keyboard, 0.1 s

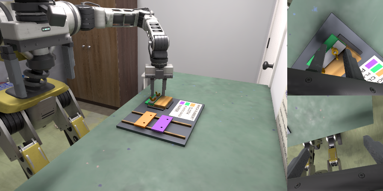R -201 153 413, 0 100 0, -49 0 -87, 110. L 62 353 813, 0 100 0, 100 0 1, 35. Base. Camera 397, 0 41 91, 100 0 0

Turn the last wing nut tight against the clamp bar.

L> q1 x29
